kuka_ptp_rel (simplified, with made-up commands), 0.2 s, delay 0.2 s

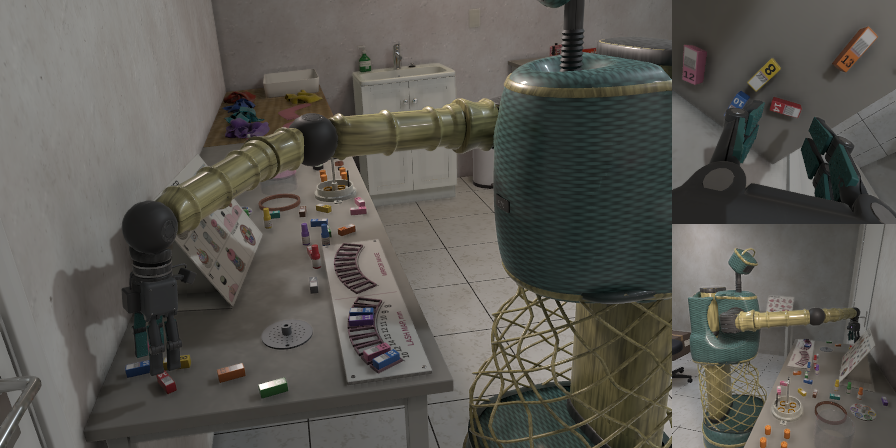R joints 96 -4 81 47 97 79 -153, 954 208 871, 15 7 -99, -41 91 1, 61. Torso joints 519. Base. Camera 790 1151 1449, -17 -91 -38, -97 22 -9

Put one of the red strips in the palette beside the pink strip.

PTP_REL {A1 -0.15, A2 -0.16, A3 -0.07, A4 -0.26, A5 -0.05, A6 -0.11, A7 -0.09}
